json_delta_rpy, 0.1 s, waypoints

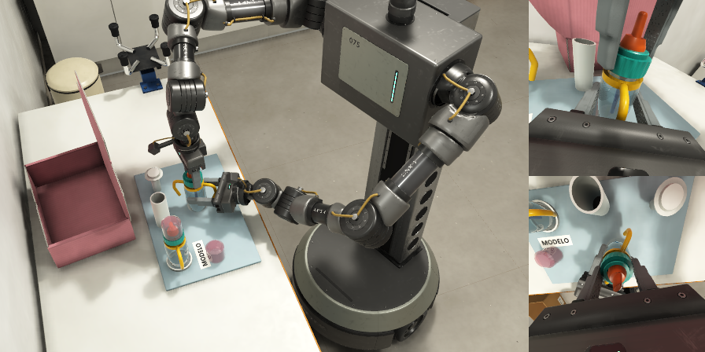R 568 -213 132, 0 0 -100, -24 -97 0, 51. L 568 -213 68, 61 -78 -17, -79 -62 1, 56. Base. Camera 1106 753 1366, -42 -51 -75, -76 65 -2

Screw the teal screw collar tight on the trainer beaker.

{"right": {"position": {"x": 0.4, "y": 0.1, "z": 0.4}, "rotation": {"roll": 0.0, "pitch": -0.4, "yaw": -52.3}, "grip": 0.43}, "left": {"position": {"x": -0.7, "y": 0.4, "z": -0.8}, "rotation": {"roll": 0.0, "pitch": 0.1, "yaw": -0.1}, "grip": 0.47}, "base": {"forward": -0.1, "left": 0.0, "turn_left": 0.0}}
